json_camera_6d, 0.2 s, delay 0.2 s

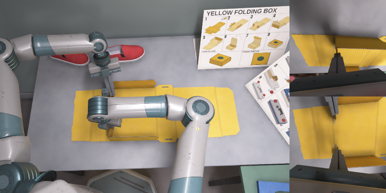R -147 128 1039, 3 34 94, 98 17 -10, 2. L -152 -18 1092, 13 75 65, 97 -23 7, 2. Base. Camera 1080, -3 -38 -93
{"right": {"position": [-0.147, 0.128, 1.039], "rotation": [0.197, -0.924, 0.328, 0.980, 0.174, -0.098], "gripper": 0.002}, "left": {"position": [-0.152, -0.018, 1.092], "rotation": [-0.206, -0.621, 0.756, 0.969, -0.235, 0.072], "gripper": 0.002}, "base": [0.000, 0.000, 0.000]}

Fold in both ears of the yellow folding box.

{"right": {"position": [-0.111, 0.153, 1.033], "rotation": [0.871, -0.462, 0.168, 0.490, 0.790, -0.367], "gripper": 0.000}, "left": {"position": [-0.120, -0.040, 1.105], "rotation": [-0.797, -0.218, 0.563, 0.435, -0.854, 0.285], "gripper": 0.000}, "base": [0.000, 0.000, 0.001]}
